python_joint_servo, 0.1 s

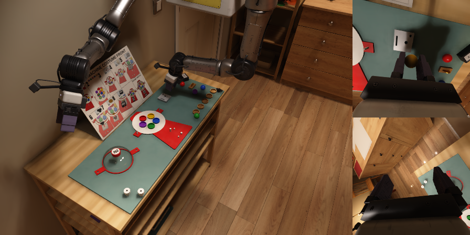R joints 49 9 -37 68 20 -68 65, 731 -110 391, 62 11 -78, -40 -80 -44, 94. L joints -3 3 -82 89 0 -70 -8, 65 -138 91, -1 -26 -97, -100 0 0, 29. Torso joints 716. Base. Camera 1078 497 999, -62 -37 -69, -51 86 0
right.servo_j([0.855, 0.163, -0.650, 1.181, 0.355, -1.185, 1.137])
right.gripper.move(0.094)
left.servo_j([-0.052, 0.060, -1.434, 1.547, -0.001, -1.222, -0.145])
left.gripper.move(0.029)
torso.move(0.716)
base.move(0.000, 0.000, 0.000)

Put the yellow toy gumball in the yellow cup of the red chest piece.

right.servo_j([0.854, 0.163, -0.650, 1.183, 0.355, -1.186, 1.138])
left.servo_j([-0.053, 0.062, -1.434, 1.549, -0.001, -1.222, -0.145])
left.gripper.move(0.025)
base.move(0.058, -0.001, 0.001)
